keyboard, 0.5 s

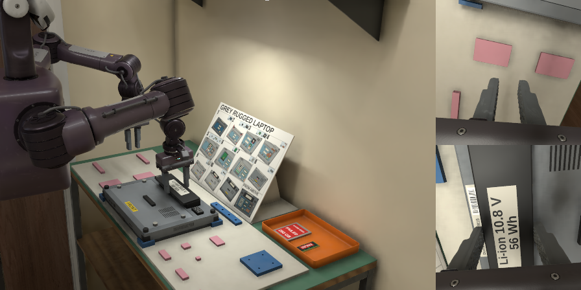R -122 705 1456, 4 100 5, -85 6 -52, 59. L -290 645 1657, 0 100 0, -78 0 -63, 23. Base. Camera 1564, 1 36 93, 100 -1 0

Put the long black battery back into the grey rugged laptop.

R> d1 f7 w2 k3 j2 x10
